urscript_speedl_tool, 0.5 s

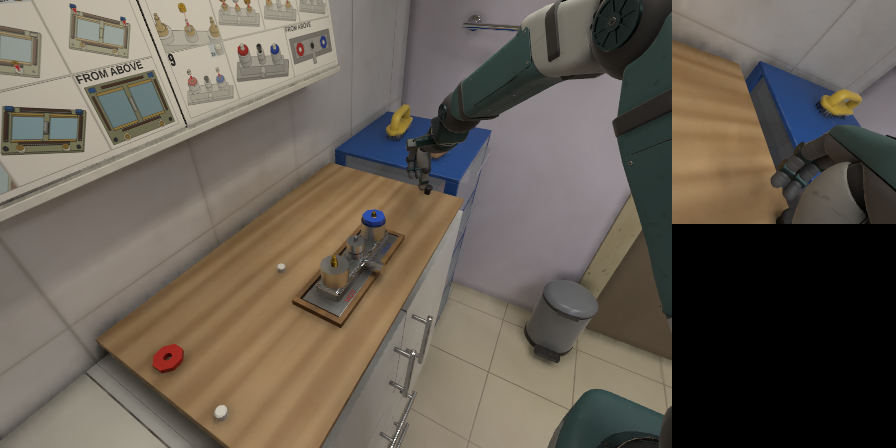R 192 429 738, 0 100 2, -14 -2 99, 38, tips 15 21 125, 24 73 125, 6 73 125. Base. Camera 553, -1 61 80, 100 2 0

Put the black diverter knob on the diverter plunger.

speedl(in_tool([-0.070, 0.047, 0.024, -0.01, -0.01, 0.10]), a=5)
rq_move(154)
set_thumb([0.000, 0.000, 0.000])
set_index([0.000, 0.000, 0.000])
set_middle([0.000, 0.000, 0.000])
set_base([0.000, 0.000, 0.000])
